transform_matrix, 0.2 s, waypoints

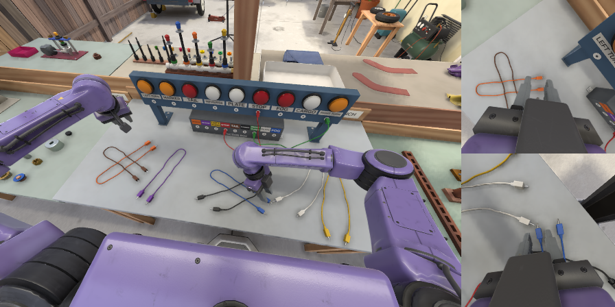R 333 -102 46, -25 -44 -86, -87 49 0, 29. L 516 485 192, 39 32 -87, 64 -77 0, 30. Base. Head 7 56. Camera 121 9 624, 55 7 -83, 12 -99 0
right matrix: -0.419 -0.874 -0.246 0.333 -0.754 0.486 -0.443 -0.102 0.507 0.000 -0.862 0.046; gripper: 0.029
left matrix: 0.665 0.639 0.386 0.516 0.555 -0.769 0.318 0.485 0.500 0.003 -0.866 0.192; gripper: 0.030
base: 0.000 0.000 0.000
head: 0.123 0.979

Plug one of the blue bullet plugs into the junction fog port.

right matrix: -0.397 -0.887 -0.236 0.332 -0.764 0.462 -0.450 -0.103 0.508 0.001 -0.861 0.022
left matrix: 0.665 0.639 0.386 0.516 0.555 -0.769 0.318 0.484 0.500 0.003 -0.866 0.192
head: 0.123 0.971
